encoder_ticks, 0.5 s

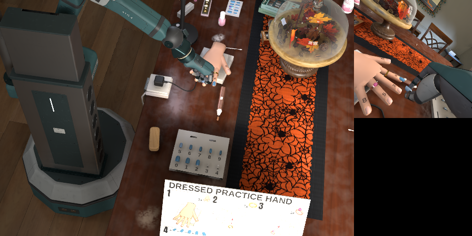R joints 100 13 107 22 8, -18 -552 104, 8 -4 -100, -28 -96 1, 3, tips 15 34 125, 16 59 126, 7 44 72. Torso joints 411. Base. Camera -1273 -609 1615, 58 7 -81, 15 -99 2
3186,2197,3269,2294,2135,3,15,34,125,16,59,126,7,44,72,411,0,0,2048

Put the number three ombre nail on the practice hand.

3174,2215,3280,2266,2134,0,15,37,124,15,56,125,7,44,72,411,0,0,2048
